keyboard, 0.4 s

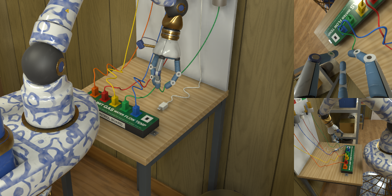R 43 855 1351, -19 92 -33, 35 38 86, 30, tips 0 -23 147, 20 12 147, -20 11 147. Camera 1717, 0 56 83, 100 0 0

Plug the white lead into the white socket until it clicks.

> d29 f31 w34 k6 e9 j2
